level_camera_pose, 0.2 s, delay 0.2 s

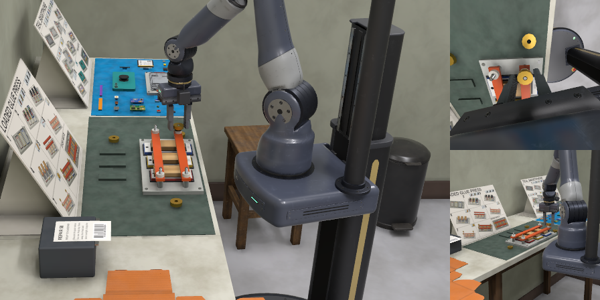R -74 833 1845, 1 100 -1, 92 -1 38, 36. Base. Camera 900, 3 44 90, 100 -7 0
R482708711501600499592499538036 B500500500

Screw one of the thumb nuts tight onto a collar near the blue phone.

R482708711501600500587499550016
